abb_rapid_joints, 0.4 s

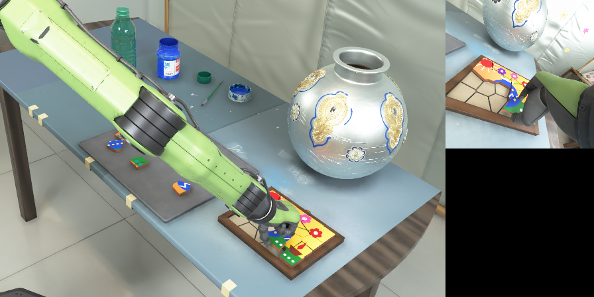R joints -43 66 64 0 95, 240 -678 53, 8 -3 -100, 78 -62 8, 18, tips 15 25 124, 16 69 125, 6 45 62, -11 43 56. Torso joints 774. Base. Camera -675 -809 932, 78 24 -58, 34 -94 8
MoveAbsJ [-43.4,66.4,64.3,0.0,95.1], vmax, fine, tool0;
g_MoveTo 17.8;
Set_thumb [14.6,24.5,124.4];
Set_index [15.6,69.3,125.3];
Set_middle [6.3,45.5,62.5];
Set_ring [-10.7,42.7,55.6];
Set_torso [774.5];
Set_base [0.0,0.0,0.0];

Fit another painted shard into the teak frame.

MoveAbsJ [-38.5,62.2,60.8,1.4,89.4], vmax, fine, tool0;
g_MoveTo 2.8;
Set_thumb [16.2,36.3,121.2];
Set_index [16.6,58.2,122.1];
Set_middle [6.3,45.5,62.4];
Set_ring [-10.7,42.8,55.5];
